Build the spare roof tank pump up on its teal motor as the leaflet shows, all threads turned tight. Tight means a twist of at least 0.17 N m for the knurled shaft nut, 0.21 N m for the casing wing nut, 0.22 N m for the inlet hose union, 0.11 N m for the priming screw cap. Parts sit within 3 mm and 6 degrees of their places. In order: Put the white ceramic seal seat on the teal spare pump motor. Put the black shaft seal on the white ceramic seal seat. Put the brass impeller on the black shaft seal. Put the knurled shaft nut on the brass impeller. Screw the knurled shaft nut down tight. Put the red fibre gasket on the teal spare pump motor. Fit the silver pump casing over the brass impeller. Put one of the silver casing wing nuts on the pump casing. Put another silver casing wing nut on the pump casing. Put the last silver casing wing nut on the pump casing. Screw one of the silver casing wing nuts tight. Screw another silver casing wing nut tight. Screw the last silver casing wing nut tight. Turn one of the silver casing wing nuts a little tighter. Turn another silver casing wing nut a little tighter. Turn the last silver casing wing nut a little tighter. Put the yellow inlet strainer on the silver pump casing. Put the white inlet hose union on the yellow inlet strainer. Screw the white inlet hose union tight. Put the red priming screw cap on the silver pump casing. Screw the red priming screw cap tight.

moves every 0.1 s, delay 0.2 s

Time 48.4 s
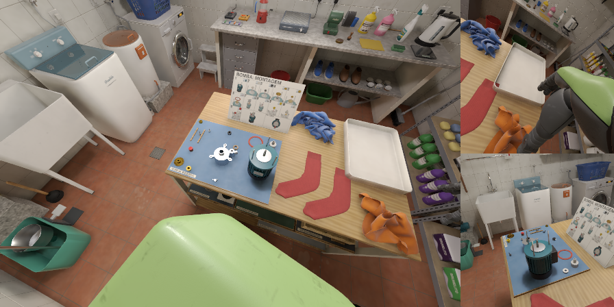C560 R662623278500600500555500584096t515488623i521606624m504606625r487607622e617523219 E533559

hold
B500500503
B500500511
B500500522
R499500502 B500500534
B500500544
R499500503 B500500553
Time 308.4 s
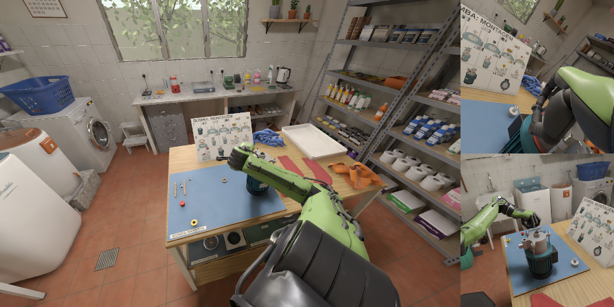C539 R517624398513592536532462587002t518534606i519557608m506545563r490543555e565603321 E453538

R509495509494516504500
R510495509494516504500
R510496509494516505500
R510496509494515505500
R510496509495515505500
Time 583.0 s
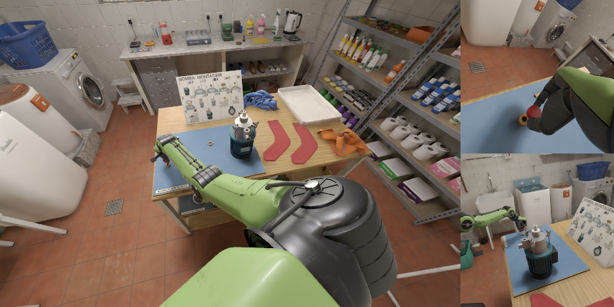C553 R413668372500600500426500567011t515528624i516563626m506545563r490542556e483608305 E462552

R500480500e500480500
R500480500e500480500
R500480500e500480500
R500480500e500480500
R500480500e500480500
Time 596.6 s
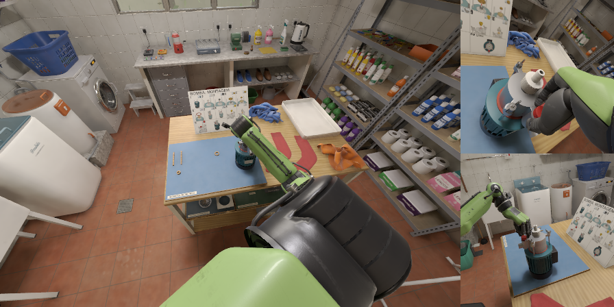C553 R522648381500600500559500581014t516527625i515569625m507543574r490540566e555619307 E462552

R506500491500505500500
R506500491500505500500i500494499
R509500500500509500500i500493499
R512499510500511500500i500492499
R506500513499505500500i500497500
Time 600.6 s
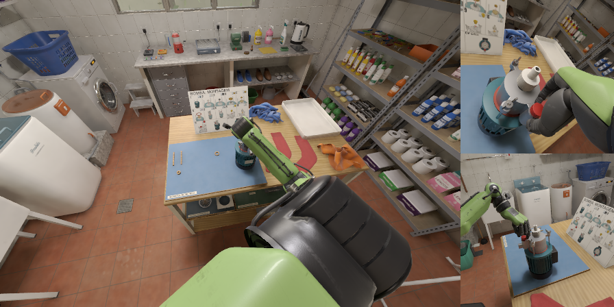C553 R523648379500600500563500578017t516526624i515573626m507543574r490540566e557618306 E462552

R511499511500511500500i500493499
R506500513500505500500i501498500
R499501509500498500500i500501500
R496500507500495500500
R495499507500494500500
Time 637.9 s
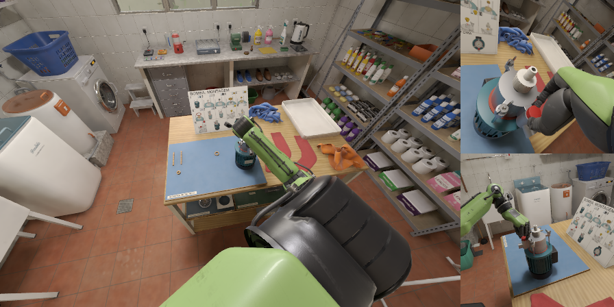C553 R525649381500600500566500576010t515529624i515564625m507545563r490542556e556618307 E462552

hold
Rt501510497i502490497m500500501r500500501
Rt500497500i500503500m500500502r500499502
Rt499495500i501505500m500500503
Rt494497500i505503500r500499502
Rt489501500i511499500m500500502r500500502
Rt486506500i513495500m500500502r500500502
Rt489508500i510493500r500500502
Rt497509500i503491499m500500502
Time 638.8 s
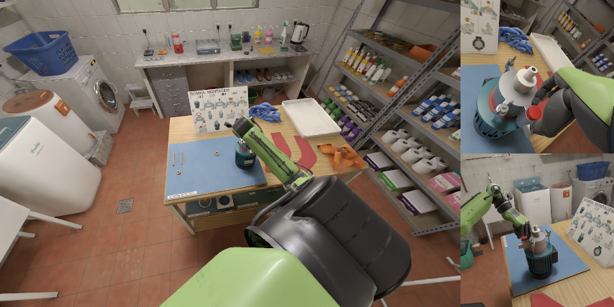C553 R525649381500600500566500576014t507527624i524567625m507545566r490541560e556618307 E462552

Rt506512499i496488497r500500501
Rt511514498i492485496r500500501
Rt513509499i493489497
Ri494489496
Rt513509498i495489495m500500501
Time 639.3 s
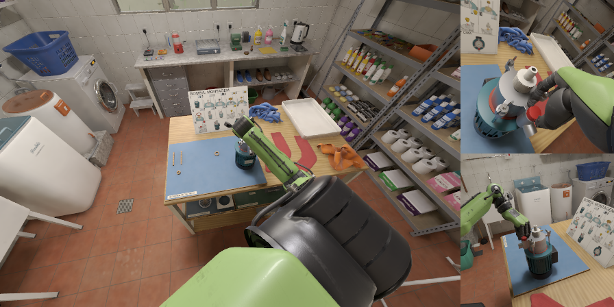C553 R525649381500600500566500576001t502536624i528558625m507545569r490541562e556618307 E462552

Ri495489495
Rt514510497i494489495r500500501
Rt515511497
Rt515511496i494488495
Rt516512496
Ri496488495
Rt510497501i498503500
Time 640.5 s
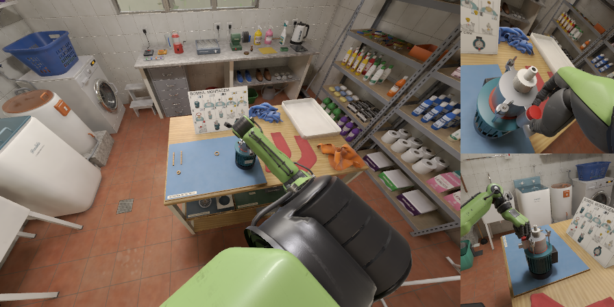C553 R525649381500600500565500576013t512527624i519567625m507545569r490541563e556618307 E462552

Rt489507500i509493500
Rt495508500i504493500
Rt504511499i498490498
Rt510514498i493486496
Rt512513498i493485495
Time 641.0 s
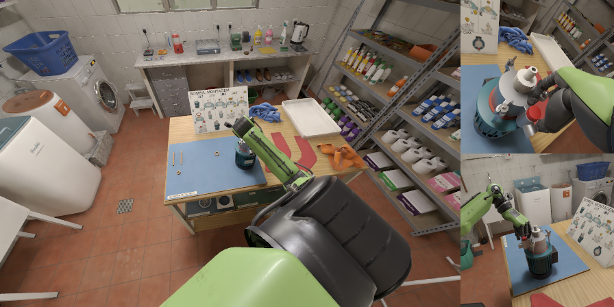C553 R525649381500600500566500576006t499532624i530561625m507545569r490541563e556618307 E462552

Rt512508499i494489496
Rt513508499
hold
Rt512510498i494489495
hold
Rt513510497
Rt514510497i496489495
hold
Ri496489496
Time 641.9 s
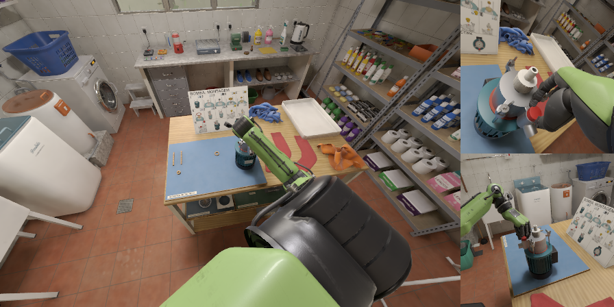C553 R525649381500600500565500576003t502534623i524560625m507545569r490541563e556618307 E462552

Rt509508498i498492497
Rt505499500i500501499
Rt503493501i502506500
Rt503493501i500506500
Rt505494501i497505501
Rt507496500i494503500
Rt508498500i492502500
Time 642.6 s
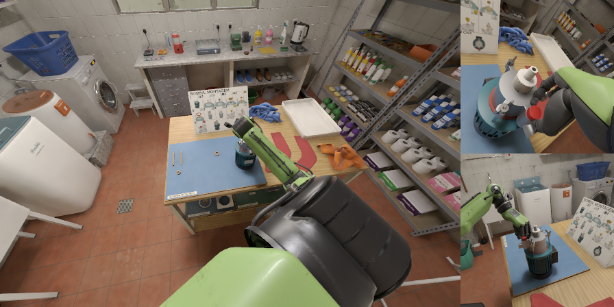C553 R525649381500600500565500576012t506528623i524565625m507545569r490541563e556618307 E462552

Rt499500500i501500500
Rt501500501i499500501m500499503r500499501
Rt503500501i498500500m500499505r500499503
Rr500499503
Rt502495500i497505500
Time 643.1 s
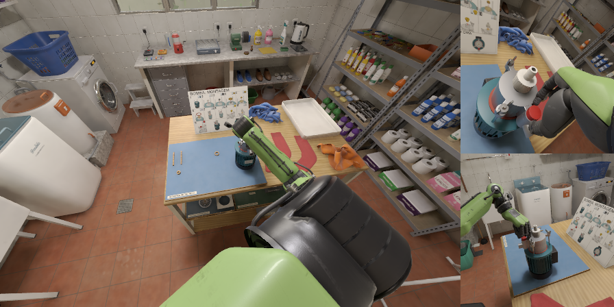C553 R525649381500600500566500575016t511525624i519568625m507544570r490541563e556618307 E462552

Ri499505500
hold
hold
hold
hold
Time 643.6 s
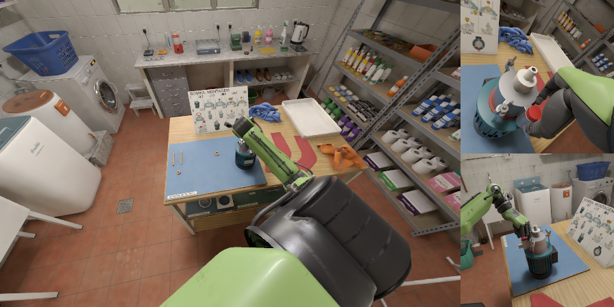C553 R525649381500600500566500575023t514520624i515573625m507544574r490540566e556618307 E462552

R500489500500503500500
R499478500500505500500
R496472499501501499500
R493472497501496498500t501496500i500504500
R492479496502490497500t501489500i500511500
R492488496504485497500
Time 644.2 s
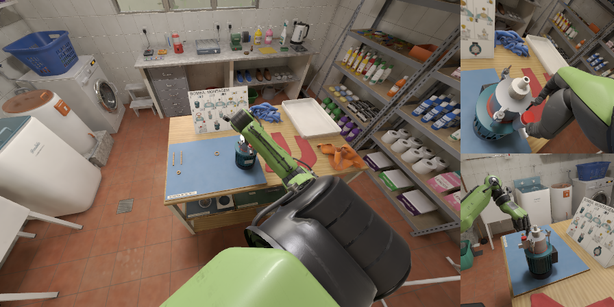C553 R524640381500600501567499574024t514520624i515574625m507544574r490540566e555616310 E462552

R492493495505483497500t500493500
R491494495505483497500
R491494496505484497500
R490494496506484497500
R490495495507484498500
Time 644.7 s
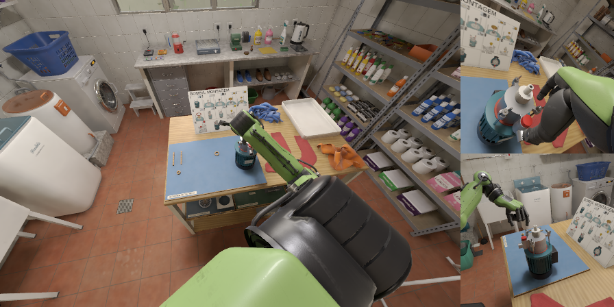C553 R519634379505599510544489589040t515509624i515584625m507544574r490540566e559616308 E462552

R490495494507484498500
R489495494507484498500
R488495494508484499500
R486494494508484500500
R485494493508484500500
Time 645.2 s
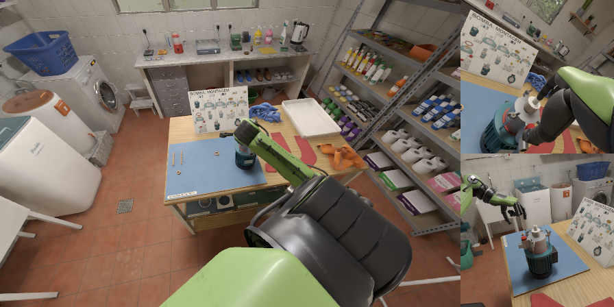C553 R514630377504597524515476596040t515509624i515584625m507544574r490540566e566615304 E462552

R483493492507484500500
R481493491507484501500
R478493491507484502500
R477493490507484502500
R476493489507484502500
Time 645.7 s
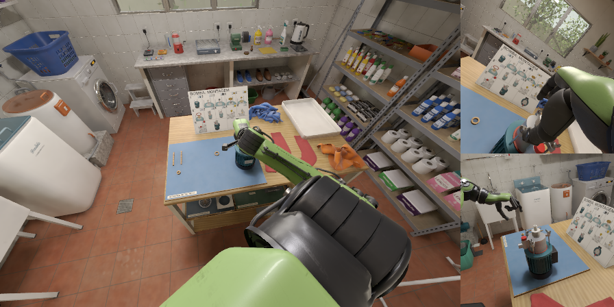C553 R505626374495592538487462591040t515509624i515584625m507544574r490540566e574613300 E462552

R476494489507485502500
R477496490505489502500
R480497492503493502500
R488498496
hold
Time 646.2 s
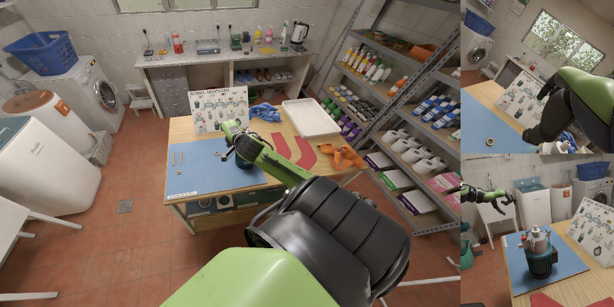C553 R492623369482587545467451581040t515509624i515584625m507544574r490540566e573616295 E462552

R500500500
hold
R500500499500499500500
hold
R500500500500500500500
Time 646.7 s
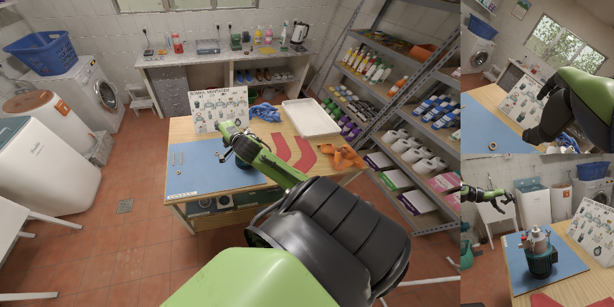C553 R490623368480587546465450580040t515509624i515584625m507544574r490540566e570619294 E462552

hold
R500500500
hold
hold
hold
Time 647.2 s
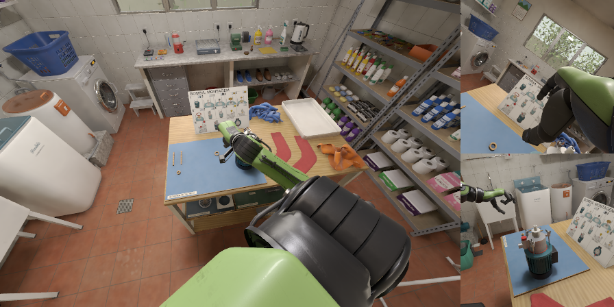C553 R490623368480587546465450579040t515509624i515584625m507544574r490540566e570618294 E462552

hold
hold
hold
hold
hold
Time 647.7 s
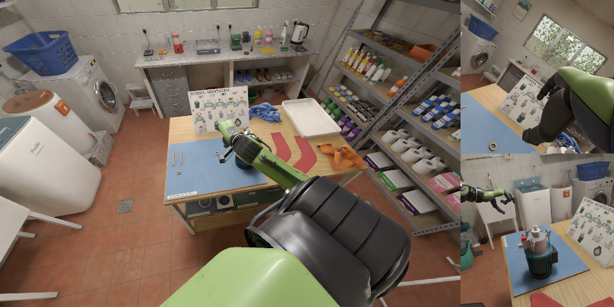C553 R490623368480587546465450579040t515509624i515584625m507544574r490540566e570619294 E462552

done
